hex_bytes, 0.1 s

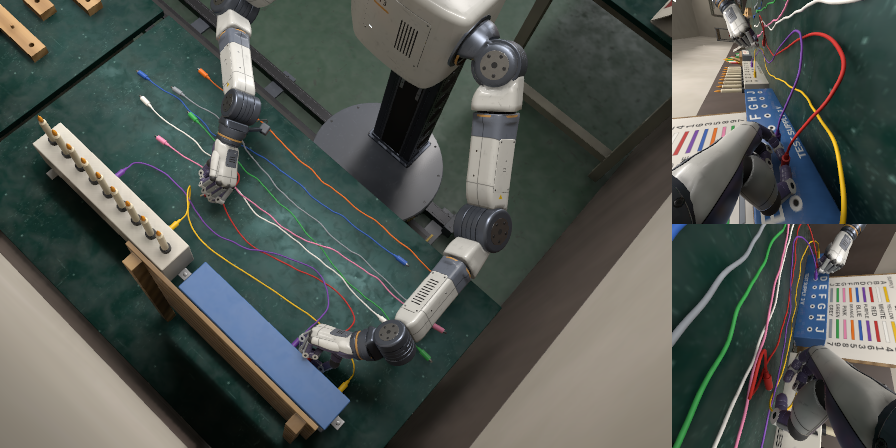R -188 1461 623, -69 67 -28, 35 -3 -93, 8, tips 18 30 106, 18 64 108, 7 43 74, -10 40 66, -21 39 60. L 64 1442 220, -53 67 -52, 70 0 -71, 1, tips 19 -36 106, 20 -58 108, 7 -45 62, -10 -43 55, -22 -42 51. Base. Camera 1490, 8 93 35, 100 -9 0

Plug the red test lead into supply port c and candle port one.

8078127E6800800800E98800800800800800800800800800800800800800800800800800800800800800FFF800800800800800800800800800800800800800800800800800800
